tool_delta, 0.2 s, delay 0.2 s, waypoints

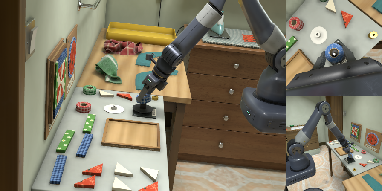R 74 667 1671, -40 89 24, 51 0 86, 56. Base. Camera 736, 4 37 93, 99 -11 0

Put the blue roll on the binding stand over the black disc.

R498499504500500500490 B500500500
